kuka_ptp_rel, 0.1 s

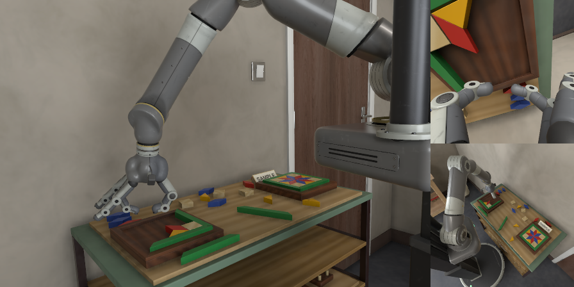R joints -56 50 -4 93 -15 32 -31, 468 488 874, 19 7 -98, 13 99 10, 33, tips 0 -30 158, 30 122 159, 0 27 160, -30 125 157. Torso joints 828. Base. Camera -400 635 1182, 91 -39 -14, -40 -92 -5

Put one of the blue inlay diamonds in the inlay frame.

PTP_REL {A1 4.01, A2 0.49, A3 3.54, A4 -0.66, A5 -2.13, A6 -2.21, A7 -7.39}
GRIP(33.6)
